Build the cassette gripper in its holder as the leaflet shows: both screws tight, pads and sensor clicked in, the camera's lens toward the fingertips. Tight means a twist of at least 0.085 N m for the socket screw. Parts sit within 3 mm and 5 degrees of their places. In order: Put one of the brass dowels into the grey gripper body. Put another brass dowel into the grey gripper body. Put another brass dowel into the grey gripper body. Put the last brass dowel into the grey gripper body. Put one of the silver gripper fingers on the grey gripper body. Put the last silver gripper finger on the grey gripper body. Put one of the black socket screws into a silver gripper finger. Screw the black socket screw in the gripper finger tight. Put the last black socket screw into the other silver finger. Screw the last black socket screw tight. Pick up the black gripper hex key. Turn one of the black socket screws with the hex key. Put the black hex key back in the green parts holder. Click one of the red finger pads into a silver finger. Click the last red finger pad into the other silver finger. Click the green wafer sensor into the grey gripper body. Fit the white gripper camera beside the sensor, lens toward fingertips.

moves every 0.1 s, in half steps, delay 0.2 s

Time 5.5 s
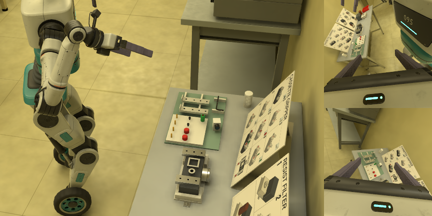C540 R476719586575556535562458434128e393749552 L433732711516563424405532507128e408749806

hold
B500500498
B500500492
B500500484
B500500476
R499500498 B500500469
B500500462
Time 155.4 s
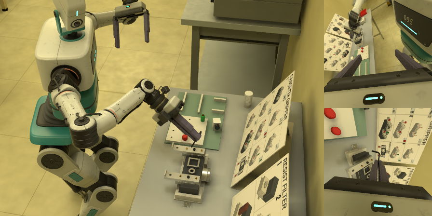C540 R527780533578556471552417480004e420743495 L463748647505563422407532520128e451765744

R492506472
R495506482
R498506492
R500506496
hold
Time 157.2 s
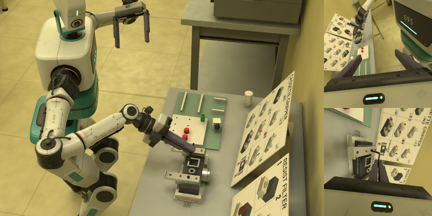C540 R523784524584550480549413489004e406751493 L463748647505563423407532520128e451765744

R504502503
hold
R500502504
R497500504
R496500502
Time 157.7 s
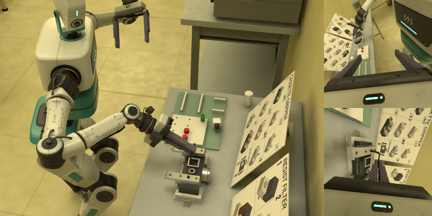C540 R524784525584550480549413489004e407750493 L463748647505563423407532520128e451765744

hold
R497504499500500500500
R495506498501512502500
R491508500501524502500
R491506500499520503500
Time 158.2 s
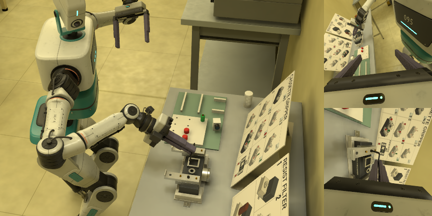C540 R523784525584549479548413488004e408750493 L463748647505563423407532520128e451765744

R496506500499510503500
R497506499
hold
hold
R494506501499514503500
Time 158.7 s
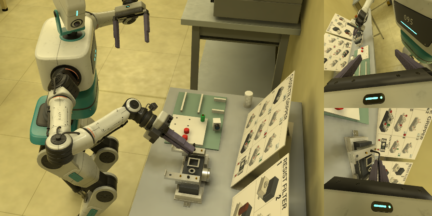C540 R522784525581549469546413482004e414747493 L463748647505563423407532520128e451765744

R488508502499530503500
R488506502499534503500
R488508504502534504500
R488508504502534504500e582460536
R488506504499532503500e573466537
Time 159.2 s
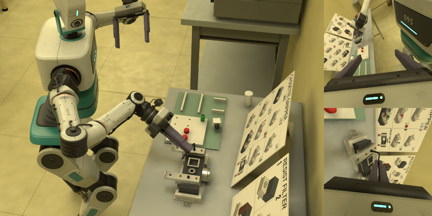C540 R520784526571549450540413471004e430740498 L463748647505563423407532520128e451765744

R493506504499522503500
R496506500500510504500
R497506499
R497506499501502502500
hold
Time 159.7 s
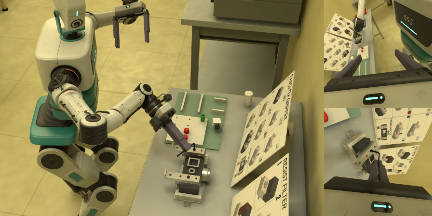C540 R518784526562549439535413465004e441736503 L463748647505563423407532520128e451765744

R499506498499500503500
hold
R497506499499502503500
R495506503500514504500
R491506505500528504500
R490506507499534503500
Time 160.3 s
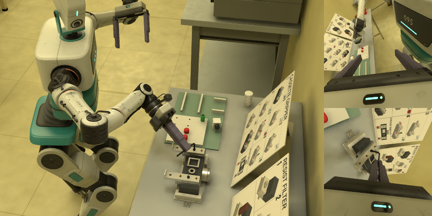C540 R518784527559549436533413463004e444735505 L463748647505563423407532520128e451765744

R490506507501534502500e559486553
R491506509501534502500e552476552
R491502509501532502500e543470552
R494502505501522502500e527482535
R496502502500510500500e510490515
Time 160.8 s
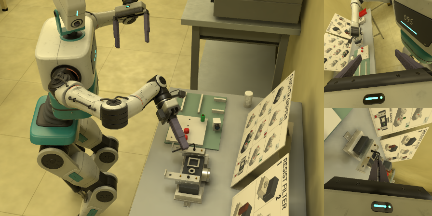C540 R516785529534550420520413454004e459729519 L463748647505563423407532520128e451765744

Re503496505
hold
hold
R496502505501516502500e516482528
R494502510501532502500e533472555
R493502513501538502500e535474563
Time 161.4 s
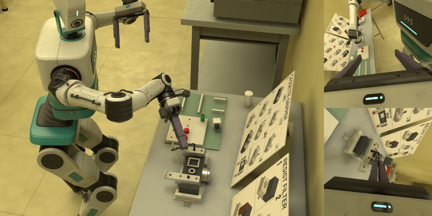C540 R515785530530550419517413453004e462726523 L463748647505563423407532520128e451765744

R495502512500538500500e529478561
R496502513502538499500e527482560
R496502513502536499500e524490555
R498502510501524497500e516498535
R499502507501512497500e506498517
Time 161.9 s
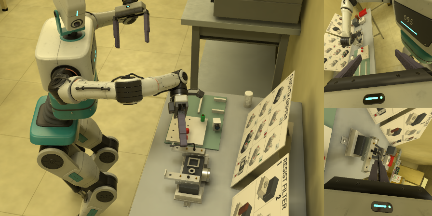C540 R514785533500550413502413450004e470721540 L463748647505563423407532520128e451765744

hold
hold
R501500497501490502500
R503498492501478506500
R503494492501484506500
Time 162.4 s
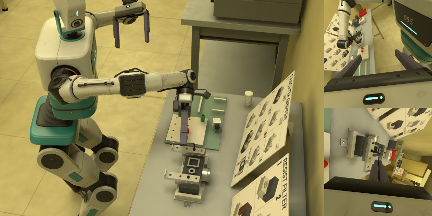C540 R514785533495549413499413451004e470720541 L463748647505563423407532520128e451765744

R503492496
R502488499500500500500
R501486497500498500500
R500480491500490500500
R502474478500478500500
